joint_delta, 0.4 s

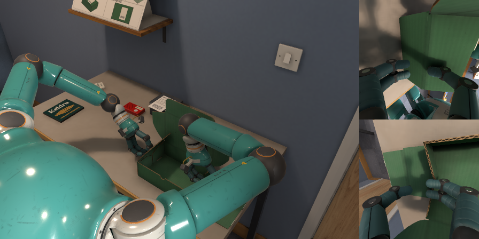R joints 107 48 -85 104 84 -96 -11, 472 -141 64, 1 -32 -95, 0 95 -32, 24, tips 0 -21 129, 12 20 130, -12 20 131. L joints 102 78 -102 110 -31 31 -84, 458 115 67, -1 -76 -65, -1 -65 76, 31, tips 0 24 128, 12 -24 131, -12 -24 130. Torso joints 406. Base. Camera -147 -479 871, 64 47 -61, 60 -80 2

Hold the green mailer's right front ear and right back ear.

R494496499495496498498504t500500500i500503502m500505502 L735404280529333456763504t500504503i500500500m500500500 B500500500
